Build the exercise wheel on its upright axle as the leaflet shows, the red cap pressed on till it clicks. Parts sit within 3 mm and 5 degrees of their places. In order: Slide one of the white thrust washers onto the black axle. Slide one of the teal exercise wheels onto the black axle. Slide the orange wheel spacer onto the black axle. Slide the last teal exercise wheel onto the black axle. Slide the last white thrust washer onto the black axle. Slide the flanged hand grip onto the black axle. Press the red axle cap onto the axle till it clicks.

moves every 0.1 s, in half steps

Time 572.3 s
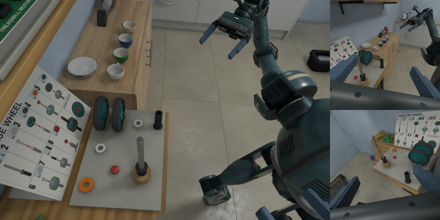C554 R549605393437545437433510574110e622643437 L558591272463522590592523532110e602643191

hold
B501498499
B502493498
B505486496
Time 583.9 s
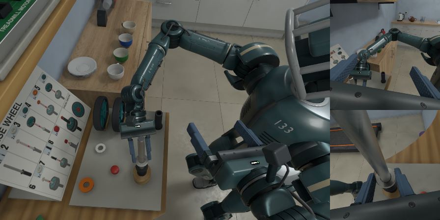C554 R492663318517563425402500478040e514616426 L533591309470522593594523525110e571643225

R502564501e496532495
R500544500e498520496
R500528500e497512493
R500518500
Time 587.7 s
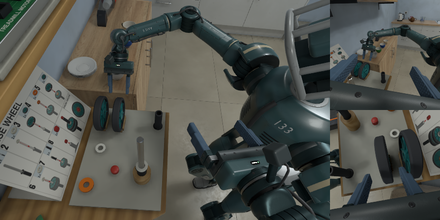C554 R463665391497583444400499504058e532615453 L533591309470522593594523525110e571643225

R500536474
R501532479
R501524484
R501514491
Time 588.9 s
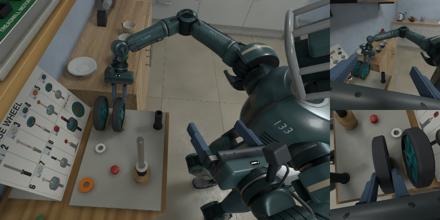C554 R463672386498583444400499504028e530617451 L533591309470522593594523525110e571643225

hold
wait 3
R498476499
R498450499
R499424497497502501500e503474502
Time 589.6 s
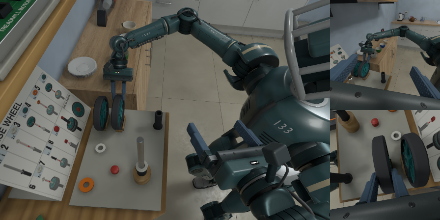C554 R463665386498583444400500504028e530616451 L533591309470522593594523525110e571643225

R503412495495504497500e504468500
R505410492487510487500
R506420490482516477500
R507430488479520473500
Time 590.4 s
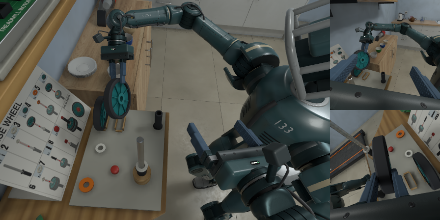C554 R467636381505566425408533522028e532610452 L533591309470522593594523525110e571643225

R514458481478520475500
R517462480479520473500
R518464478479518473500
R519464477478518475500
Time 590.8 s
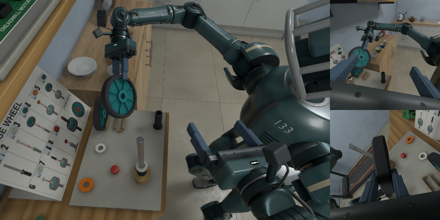C554 R471628376506552415420554528028e534611455 L533591309470522593594523525110e571643225

R520466475478520475500
R523468474478520475500
R524470473478520475500e522504518
R522472472478520475500e523500516
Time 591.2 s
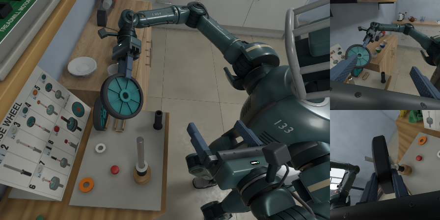C554 R475623371502539408435570529028e539612458 L533591309470522593594523525110e571643225

R523472470478518475500
R526474466478518475500
R529474464479520473500
R530478462479520473500
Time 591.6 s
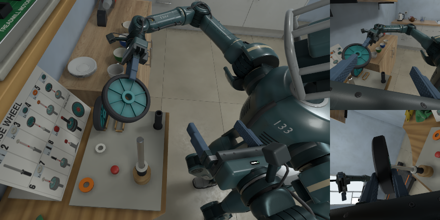C554 R482617363493524403456587524028e543613462 L533591309470522593594523525110e571643225

R530478460478520475500
R531482453478518475500
R533482450478518475500
R537486445478520475500
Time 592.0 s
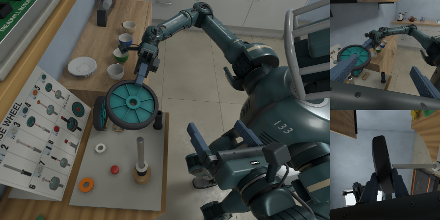C554 R489613353483511402477596515028e546615464 L533591309470522593594523525110e571643225

R537492441478520475500
R537502433480518476500
R534514430482518477500
R526520439484514483500
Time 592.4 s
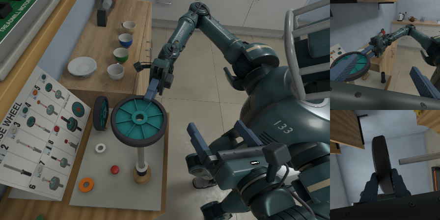C554 R496615339470501405496600503028e542614461 L533591309470522593594523525110e571643225

R516522456490508489500
R505514477
hold
R500498500
hold
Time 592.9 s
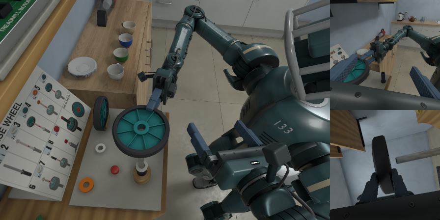C554 R497617334468500405499600500028e537616458 L533591309470522593594523525110e571643225

R500500500497500501500
R497504489496500502500
R496510481
R497516482498500503500
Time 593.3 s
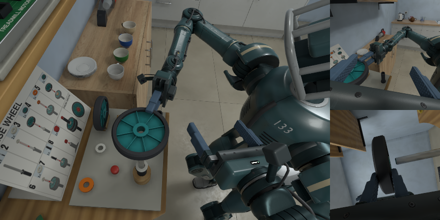C554 R497618332468499405499600499028e535618456 L533591309470522593594523525110e571643225

R498518492
R500520500
R502520501
R500524500
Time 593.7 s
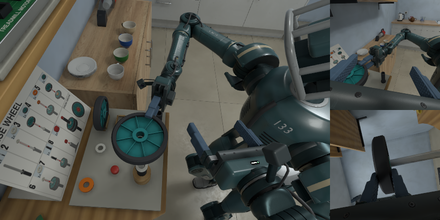C554 R497622331468498405497600499028e534623456 L533591309470522593594523525110e571643225

R500532500498496499500
R497544501498488499500
R493558500500482500500
R490566501500478500500
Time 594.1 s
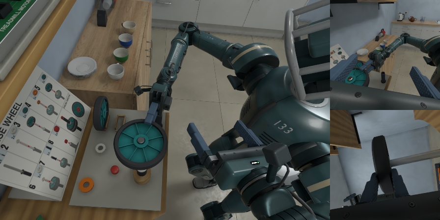C554 R496630331474498404498600498028e535635455 L533591309470522593594523525110e571643225

R486574503500472500500e509582482
R486582503497468501500
R485586502497468501500
R488590500500472500500
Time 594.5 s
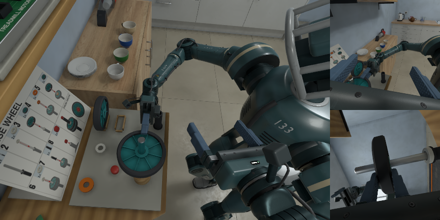C554 R492649332498498400498600498028e536651449 L533591309470522593594523525110e571643225

R494588499500480500500
R498582499
R500562500500498500500
R503542499
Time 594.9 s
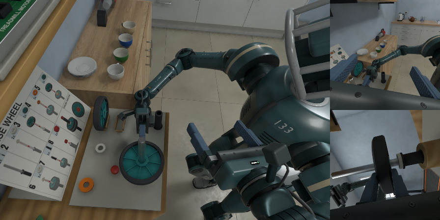C554 R491666332507498400498600498028e536659444 L533591309470522593594523525110e571643225

R503526499
R503516499
R501506498
hold
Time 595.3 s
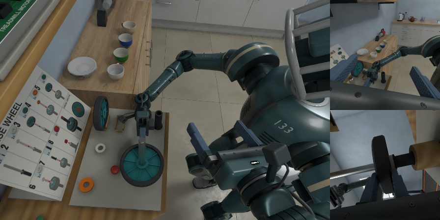C554 R491670332506498400498600498028e537661443 L533591309470522593594523525110e571643225

hold
R502500501501498498514
hold
R500500500
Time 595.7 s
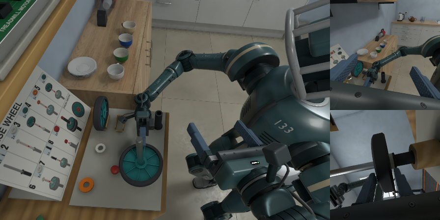C554 R491670332507498400498600498041e536661443 L533591309470522593594523525110e571643225

hold
hold
R499500513
R496500533499500502536
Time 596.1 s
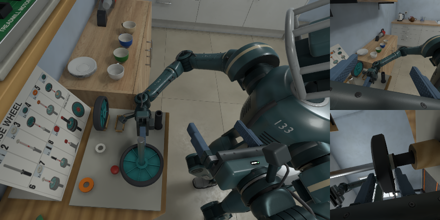C554 R491670333507498400498600498042e537661443 L533591309470522593594523525110e571643225

R490496543503500507500
R481492542507500511500
R465486526512498519500
R454484506517498525500
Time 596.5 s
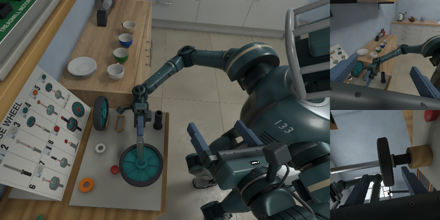C554 R487668341507504400490599503071e537657447 L533591310470522593594523525110e571643225

R450482490520498529500
R451488484520500532500
R453492480520500532500
R457496478520498532500
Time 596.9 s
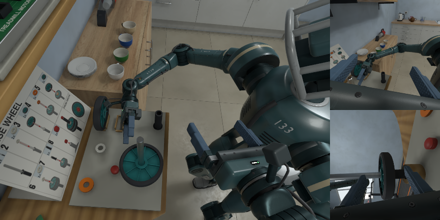C554 R477665338505520402468593517078e529651442 L533591309470522593594523525110e571643225

R457500478520498532500
R460504477519498530500
R463506477519500530500
R463506477520500532500
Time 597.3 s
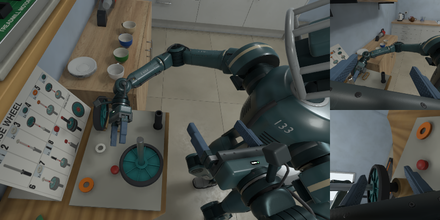C554 R468666333501534406448580529078e523647436 L533591309470522593594523525110e571643225

R463508477520498532500
R463510477520498532500
R464514475519500530500
R465514473519500530500e479476470
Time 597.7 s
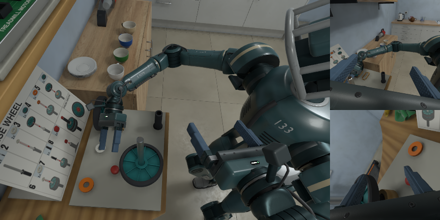C554 R461668329493545411433564538078e518644429 L533591309470522593594523525110e571643225

R465518473520498532500
R465518476520498532500
R466522474519500530500
R466524474519500530500
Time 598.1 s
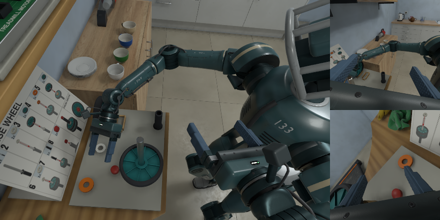C554 R453672322481555419419538545078e514640422 L533591309470522593594523525110e571643225

R466530472520498532500
R466534472520498532500
R467538470519500530500
R468542468520500529500
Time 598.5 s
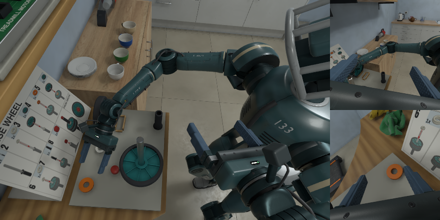C554 R446679316468561427413512548078e511639413 L533591309470522593594523525110e571643225

R473544471515500521500
R482542477507500511500
R489530488
R496512495
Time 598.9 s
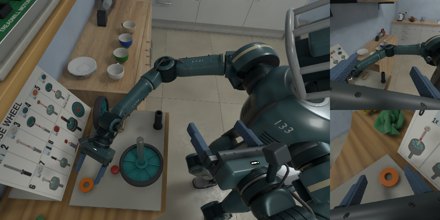C554 R441688311462562431412500548078e511641404 L533591309470522593594523525110e571643225

hold
hold
R494516494
R490532486
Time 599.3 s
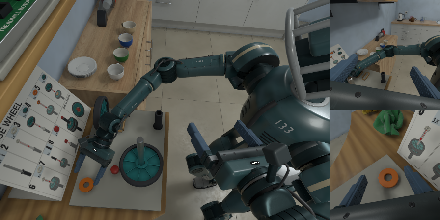C554 R441689311462562431412500548078e511642403 L533591310470522593594523525110e571643225

R491544485
R491542488
R494538491
R497530493
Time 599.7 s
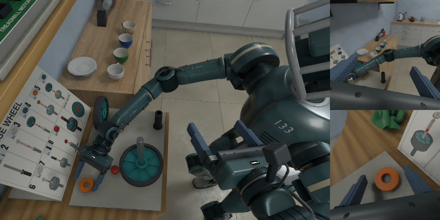C554 R439696308462562431412500548078e512648396 L533591309470522593594523525110e571643225

R499518497
hold
hold
R499500502500500500460
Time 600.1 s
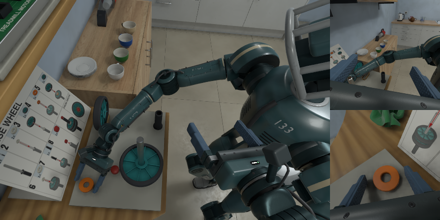C554 R439700307462562431412500548078e513649395 L533591309470522593594523525110e571643225

R499500502500500500460
R499500502500502500460
R502500501500500500460
R500498500500500500460
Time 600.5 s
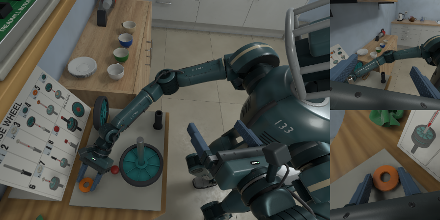C554 R439700308462562431413500548053e513649395 L533591309470522593594523525110e571643225

R500500500500500500490
R501500498500500500490
R501500498500500500490
hold
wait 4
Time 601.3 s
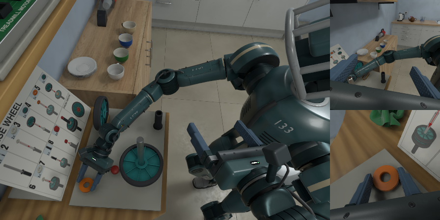C554 R439700307462562431413500549053e513649395 L533591309470522593594523525110e571643225

R500474500
R502446501
R505418503500496500500
R511402505501490498500
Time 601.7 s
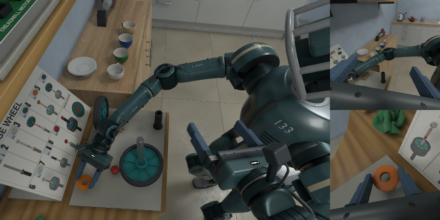C554 R439690308462562431412500548053e511643399 L533591309470522593594523525110e571643225

R518392504501486498500
R526392507500482500500
R530394512500478500500
R534394514500476500500
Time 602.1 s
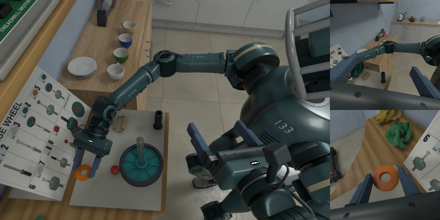C554 R444667310471562427407500536053e509633406 L533591309470522593594523525110e571643225

R542398516500474500500
R547400520500474500500
R552404523500474500500
R557408526501474498500
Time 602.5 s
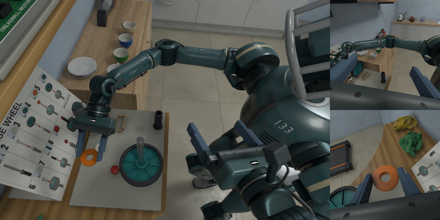C554 R454645314485562423402499519053e510625413 L533591309470522593594523525110e571643225

R561412531501474498500
R566418534500474500500
R573426538500474500500e514472542
R580432542500476500500e516474546
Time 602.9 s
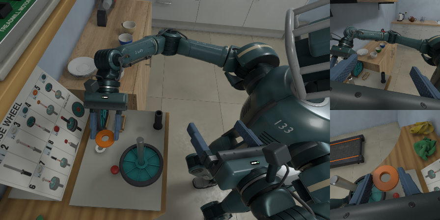C554 R469628321499563422400499500053e511619420 L533591309470522593594523525110e571643225

R586446544499480497500e519482549
R588458540499484497500
R577474527501490498500
R558490513500494500500
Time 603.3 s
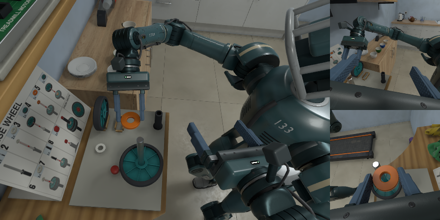C554 R486618330508563423401499488053e516616430 L533591310470522593594523525110e571643225

R532498501
hold
R500500500
hold
R499500497
